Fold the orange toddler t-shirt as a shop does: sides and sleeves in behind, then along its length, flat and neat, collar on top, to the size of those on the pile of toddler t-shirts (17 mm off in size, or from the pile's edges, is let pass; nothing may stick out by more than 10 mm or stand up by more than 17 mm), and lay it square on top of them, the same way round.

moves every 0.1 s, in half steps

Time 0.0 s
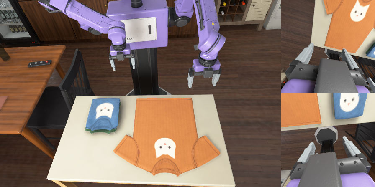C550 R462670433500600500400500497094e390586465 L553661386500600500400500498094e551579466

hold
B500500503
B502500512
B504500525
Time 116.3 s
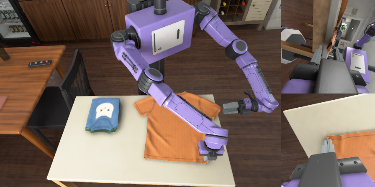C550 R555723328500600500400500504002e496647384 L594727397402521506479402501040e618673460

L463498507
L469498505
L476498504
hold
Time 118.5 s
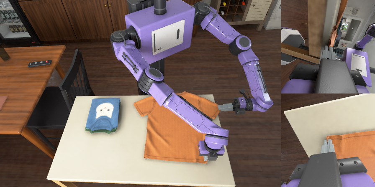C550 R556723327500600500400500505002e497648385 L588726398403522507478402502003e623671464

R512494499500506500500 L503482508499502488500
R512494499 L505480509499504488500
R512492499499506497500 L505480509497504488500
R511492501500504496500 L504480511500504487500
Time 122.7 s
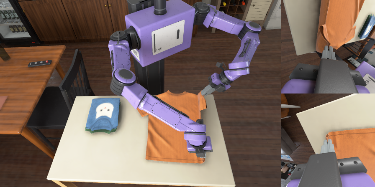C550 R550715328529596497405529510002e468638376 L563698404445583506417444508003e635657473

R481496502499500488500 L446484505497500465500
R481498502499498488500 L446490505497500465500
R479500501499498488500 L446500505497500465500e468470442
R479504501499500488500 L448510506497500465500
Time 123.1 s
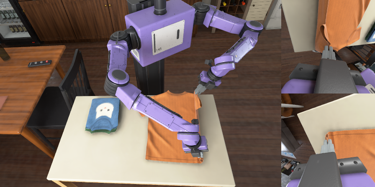C550 R547715328534594497407535509002e462637375 L555697404461592505408461509003e631651465

R481506502499500488500 L448518506494500466500
R481506502499500488500 L449520504494500466500
R481506502499500488500 L448524506496500467500
R481508502499500488500 L448524506496500467500
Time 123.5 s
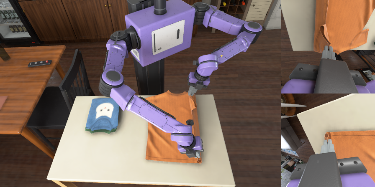C550 R544716329540592496409540509002e456638375 L547700405478598503403478510003e625647456

R482508500499500488500 L449526504496500467500e437476438
R484508501499500488500 L451528505496498467500e431480440
R482508500499498488500 L452530503495498469500
R483510503499500488500 L454532504497500470500
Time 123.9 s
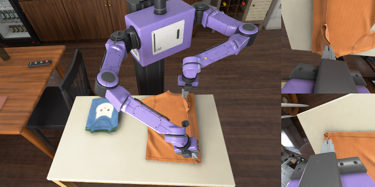C550 R542717329545589496411546509002e451640376 L539704406495600501401495509003e615643447

R481510502499500488500 L454534504497500470500
R484510501498500490500 L454534504497500470500
R484510501498500490500 L455536505496500471500
R484512501498500490500 L455536505496500471500
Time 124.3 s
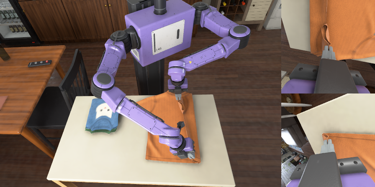C550 R539718329550586495414550508002e447641377 L532709406511599500401511509003e602640439

R484512501498500490500 L458538504496500471500e414500467
R486512502500498491500 L460540505497500474500
R487512500500500491500 L462542504496500476500
R488512501499500493500 L467542504497500479500
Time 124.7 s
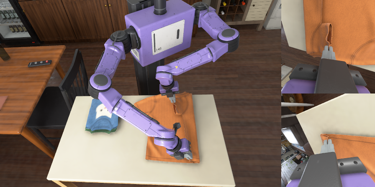C550 R537720329554584495417555507002e443643378 L526715407525597498404525509003e589640434

R490512502499500493500 L472540502497500483500
R493508501 L479534503498500486500
R495506502 L486524502
hold
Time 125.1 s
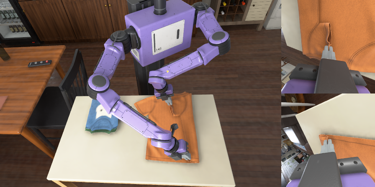C550 R535722329557582495418557507002e442645378 L522721407533594497406533508003e580642433

hold
hold
hold
R497500501 L495506502
R496502500 L493510501
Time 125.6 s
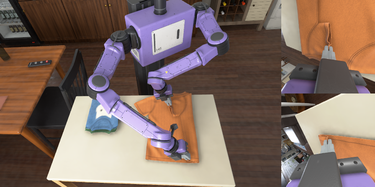C550 R535722329557582495418557507002e441645378 L522722408534594497406534508003e579642432

R496502500 L493510501
hold
L497504501
hold
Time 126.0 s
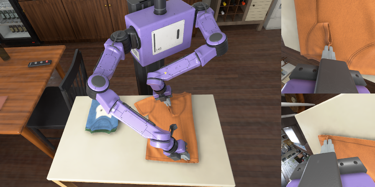C550 R534722329557582495418557507002e441645378 L521723408534594497406534508003e577643432

hold
hold
R500500500500500500524 L500500500500500500525
hold
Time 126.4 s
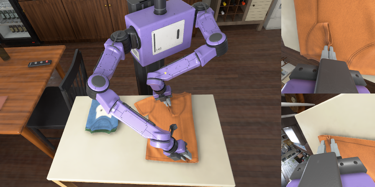C550 R534722329557582495418557507027e441645378 L520723408534594497406534508020e577643432

hold
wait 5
R493498501e492506503 L492498503
R483498503 L483498503e483504498
R474496503 L471496504e474504498
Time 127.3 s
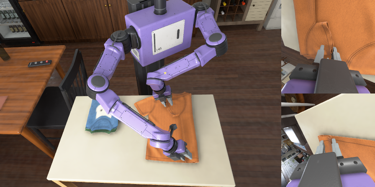C550 R534722329557582495418557507026e440645379 L520723408534594497406534508028e577643432

R467492504 L467492504e474506498
R467482504501500512500 L470482501499500506500
R469474505502500523500 L476474499500500513500
R474462503503500535500 L480462499502500523500
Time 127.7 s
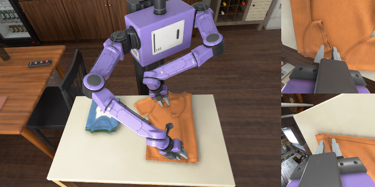C550 R529720330554584495416554507026e437644380 L515721408532595497406532508028e574643432

R477456502505500545500 L486456497502500528500
R480452504505500545500 L491452496502500528500e553498506
R486450506503500544500 L494454495502500528500
R488450507503500539500 L499456493503500526500
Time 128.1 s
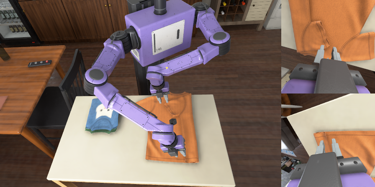C550 R526714330534594497406534508026e442636378 L513714408518598498402518509028e581642433

R490450511502500537500 L504458491502500523500
R494450513504500533500 L510458489503500521500
R497454514503500530500e537466498 L512462488502500519500
R497460514502500523500 L512468488501500516500
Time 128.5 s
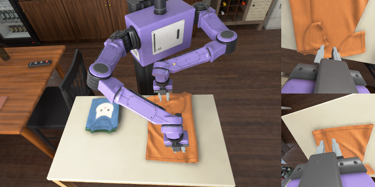C550 R524706332517599499402517509026e447629378 L514708406506600500401506509028e589642434

R498468513502500519500 L512474488500500513500
R500478509501500512500
L504490495
hold
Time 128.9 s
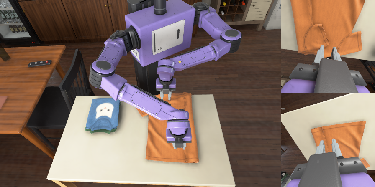C550 R524702334509600499401509509026e450626377 L515705405500600500400500509028e593642435

R500498500
hold
hold
B500500497
B500500488
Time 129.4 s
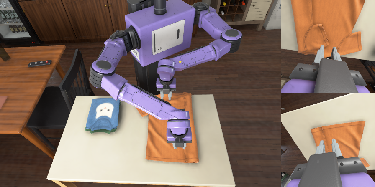C550 R524702334509600499401509509026e450626378 L515705405500600500400500509028e593642435

R500500500 B500500474
R496500498 L497500501 B500500459
B500500447
R496500500 B500500437
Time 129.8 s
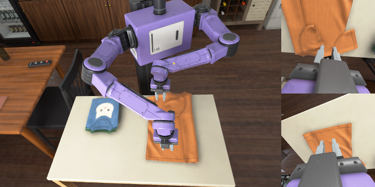C550 R508702333508600498402509519026e439626384 L506705404500600500402500519028e587642427

R497500501 L497500501 B500500429
Le502510501 B500500423
R497498501 B500500420
B500500420
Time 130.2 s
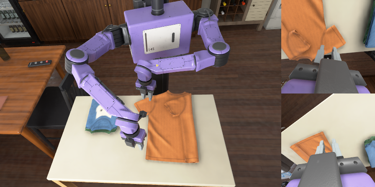C550 R474702337508600497408509539026e417626401 L488705407500600500408500539028e571642412

R499500502 B500500423
B500500428
B500500435
B500500445
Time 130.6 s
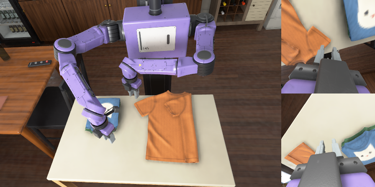C550 R442702347507600495419509557026e400626422 L470705413500600500418500558028e553643401

B500500457
R503500499 B500500470
L503500499 B500500484
R506498496 L504500497
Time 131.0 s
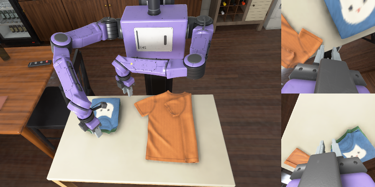C550 R429702354507600494424509565026e394626433 L463705417500600500424500565028e544643397

hold
hold
hold
R499500502
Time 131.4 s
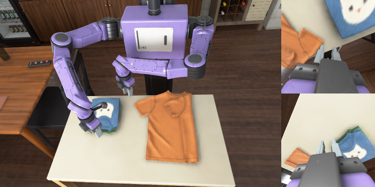C550 R429702354507600494424509565026e395626432 L463705417500600500424500565028e545643397

hold
hold
hold
R496496503502500501510 L518494500500498500508
R491494505503498504500 L538488500500494500500
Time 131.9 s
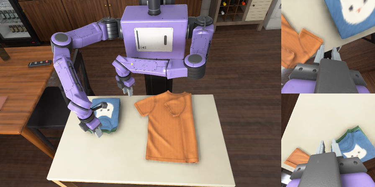C550 R429702354507600494424509565026e395626432 L464705417500600500424500565035e545643397

R487490509505496504500 L563478498500490500500e562480483
R484486514505494507500 L585472495500486500500e580478481
R483486521505492507500 L602468487500484500500e596474485
R484486528505488507500 L609466482501482498500e611472487
